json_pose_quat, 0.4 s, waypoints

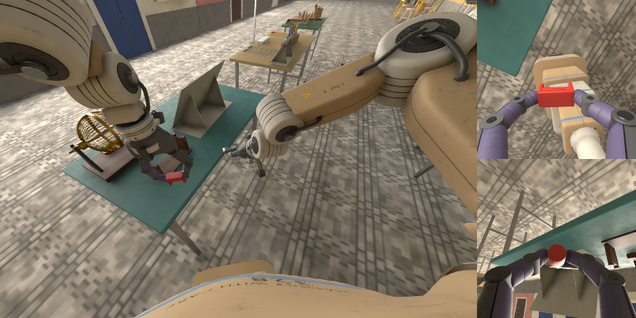R 493 -91 164, 63 12 -77, -20 98 0, 16, tips 0 -16 146, 0 17 146. L 350 112 260, -1 -11 -99, -6 -99 11, 36, tips 0 26 145, 0 -26 146. Base. Camera 96 -11 593, 65 -10 -76, -16 -99 0
{"right": {"position": [0.493, -0.091, 0.164], "rotation": [0.341, -0.094, 0.935, 0.032], "gripper": 0.016, "thumb": [0.000, -0.016, 0.146], "index": [0.000, 0.017, 0.146]}, "left": {"position": [0.350, 0.112, 0.260], "rotation": [0.057, 0.998, -0.032, -0.003], "gripper": 0.036, "thumb": [0.000, 0.026, 0.145], "index": [0.000, -0.026, 0.146]}, "base": [0.000, 0.000, 0.000]}

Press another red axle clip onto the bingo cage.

{"right": {"position": [0.494, -0.092, 0.164], "gripper": 0.001, "thumb": [0.000, -0.003, 0.140], "index": [0.000, -0.003, 0.138]}, "left": {"position": [0.350, 0.111, 0.260], "rotation": [0.051, 0.998, -0.035, 0.000], "gripper": 0.021, "thumb": [0.000, -0.003, 0.133], "index": [0.000, 0.015, 0.125]}, "base": [-0.057, 0.056, -0.064]}
